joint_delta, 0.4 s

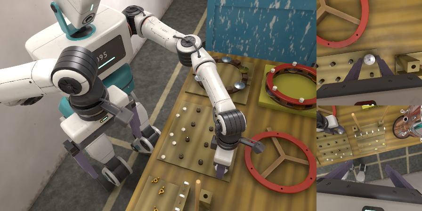R joints 140 29 -118 76 -49 101 -140, 470 -200 318, 0 0 -100, 0 -100 0, 128. L joints 91 -1 -101 33 -80 85 -125, 619 66 23, 0 0 -100, 37 -93 0, 56. Torso joints 245. Base. Camera 782 -298 820, -50 41 -76, 72 69 -11

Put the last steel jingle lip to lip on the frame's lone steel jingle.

L500500500500500500500484 B500500500
